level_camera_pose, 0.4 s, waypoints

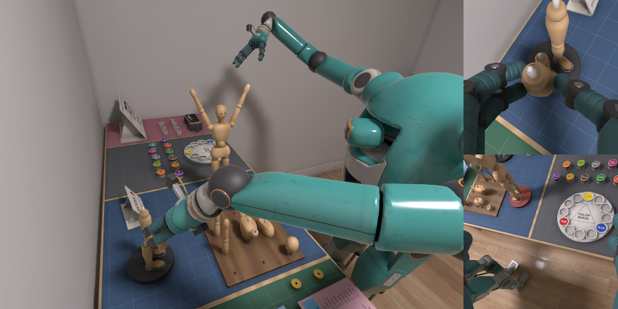R 78 165 1129, -40 67 -63, -65 28 71, 126, tips 0 -75 146, 12 74 147, -12 74 147. L -135 410 378, -60 74 29, 59 18 79, 23, tips 0 20 146, 12 -20 147, -12 -20 147. Base. Camera 584, 2 49 87, 100 -4 0
R520541532460567437435528571126t500500500i500500500m500500500 L466603344440574529559518579023t500500500i500500500m500500500 B500500500

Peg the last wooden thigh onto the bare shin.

L462603346440574529559518579008t500497499i500502499m500501499
